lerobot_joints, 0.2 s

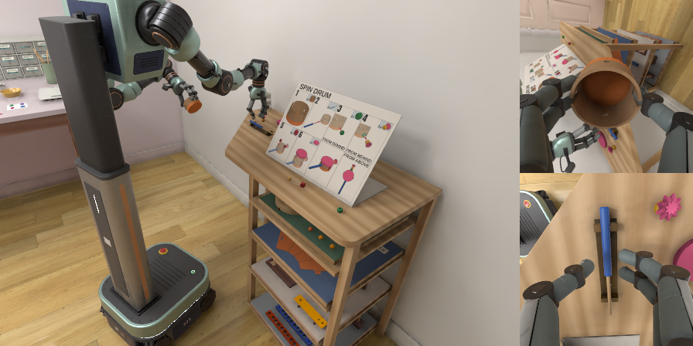R joints 43 -9 52 -6 -95 23, 625 -154 976, 0 0 -100, 95 -31 0, 28, tips 0 -23 146, 12 22 147, -12 22 147. L joints 0 3 109 63 -105 -78, 384 52 1054, -12 -84 -53, 7 52 -85, 63, tips 0 41 145, 12 -40 147, -12 -40 147. Torso joints 879. Base. Camera -586 -1039 1544, 70 50 -52, 59 -81 3
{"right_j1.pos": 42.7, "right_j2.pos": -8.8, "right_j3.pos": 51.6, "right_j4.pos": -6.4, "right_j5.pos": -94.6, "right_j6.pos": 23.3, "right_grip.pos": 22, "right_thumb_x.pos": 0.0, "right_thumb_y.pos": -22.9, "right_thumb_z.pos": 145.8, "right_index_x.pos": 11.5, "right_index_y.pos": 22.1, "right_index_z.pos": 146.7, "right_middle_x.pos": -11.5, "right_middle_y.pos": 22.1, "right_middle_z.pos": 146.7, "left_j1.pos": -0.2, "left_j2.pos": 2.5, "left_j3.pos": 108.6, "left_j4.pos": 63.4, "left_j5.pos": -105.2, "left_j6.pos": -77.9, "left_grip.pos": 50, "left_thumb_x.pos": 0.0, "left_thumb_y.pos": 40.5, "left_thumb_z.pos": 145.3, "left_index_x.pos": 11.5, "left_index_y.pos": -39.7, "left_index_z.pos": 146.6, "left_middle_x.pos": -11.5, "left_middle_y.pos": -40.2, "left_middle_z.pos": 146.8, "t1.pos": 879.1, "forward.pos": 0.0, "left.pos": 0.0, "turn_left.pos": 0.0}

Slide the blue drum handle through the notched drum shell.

{"right_j1.pos": 43.0, "right_j2.pos": -8.6, "right_j3.pos": 48.7, "right_j4.pos": -6.2, "right_j5.pos": -92.0, "right_j6.pos": 23.5, "right_grip.pos": 22, "right_thumb_x.pos": 0.0, "right_thumb_y.pos": -23.5, "right_thumb_z.pos": 146.0, "right_index_x.pos": 11.5, "right_index_y.pos": 21.5, "right_index_z.pos": 147.0, "right_middle_x.pos": -11.5, "right_middle_y.pos": 21.5, "right_middle_z.pos": 147.0, "left_j1.pos": -0.2, "left_j2.pos": 2.5, "left_j3.pos": 108.5, "left_j4.pos": 63.4, "left_j5.pos": -105.2, "left_j6.pos": -77.8, "left_grip.pos": 39, "left_thumb_x.pos": 0.0, "left_thumb_y.pos": 19.2, "left_thumb_z.pos": 141.4, "left_index_x.pos": 11.5, "left_index_y.pos": -23.3, "left_index_z.pos": 144.4, "left_middle_x.pos": -11.5, "left_middle_y.pos": -23.9, "left_middle_z.pos": 144.7, "t1.pos": 879.1, "forward.pos": 0.0, "left.pos": -0.1, "turn_left.pos": 0.0}
